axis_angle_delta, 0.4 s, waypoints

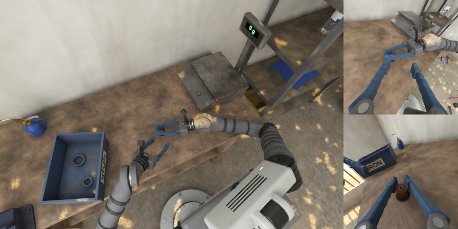R 523 -4 60, 45 86 -24, 82 -50 -26, 18. L 430 42 134, 40 -74 -54, -82 -55 14, 64. Camera 124 194 1057, 39 -27 -88, -53 -85 3

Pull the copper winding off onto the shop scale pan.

right position: -1.7 -2.8 1.7; rotation: 0.50 0.85 -0.18 19.9; gripper: 0.0
left position: 0.0 0.0 0.0
